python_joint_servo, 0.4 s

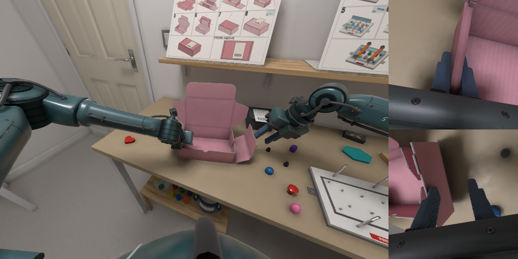R joints 93 63 -88 109 -84 67 -128, 487 -220 95, 27 36 -89, -5 -92 -39, 40. L joints 101 30 -115 112 48 -66 94, 528 87 27, 65 -3 -76, -6 -100 -1, 9. Torso joints 252. Base. Camera 114 6 413, 79 6 -62, 7 -100 0
right.servo_j([1.628, 1.099, -1.535, 1.901, -1.461, 1.178, -2.237])
right.gripper.move(0.040)
left.servo_j([1.761, 0.519, -1.999, 1.957, 0.834, -1.148, 1.645])
left.gripper.move(0.009)
torso.move(0.252)
base.move(0.000, 0.000, 0.000)

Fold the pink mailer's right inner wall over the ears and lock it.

right.servo_j([1.648, 0.993, -1.559, 1.994, -1.680, 1.073, -1.954])
right.gripper.move(0.054)
left.servo_j([1.753, 0.513, -2.003, 1.960, 0.803, -1.158, 1.671])
left.gripper.move(0.007)
torso.move(0.249)
